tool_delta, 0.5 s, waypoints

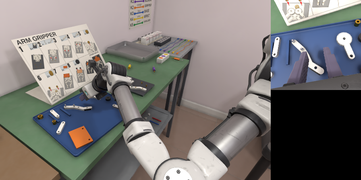R -193 402 583, -60 69 40, 55 0 83, 30. Base. Camera 467, 2 53 85, 100 -4 0

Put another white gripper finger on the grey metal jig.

R495476520522510481500 B500500500
